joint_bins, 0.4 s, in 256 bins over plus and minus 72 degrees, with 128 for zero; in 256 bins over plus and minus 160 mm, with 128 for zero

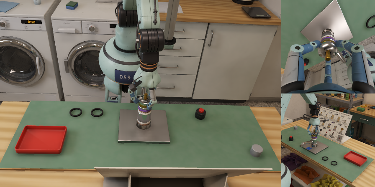R joints -8 19 110 -2 44 166, 435 63 149, -1 -1 -100, -91 -40 1, 49, tips 0 -32 147, 28 16 147, -28 17 146. Torso joints 280. Base. Camera 1175 -7 764, -79 5 -62, 3 100 5

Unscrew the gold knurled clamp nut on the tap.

128 128 128 127 128 66 55 128 134 125 120 124 124 136 123 124 128 128 128 128
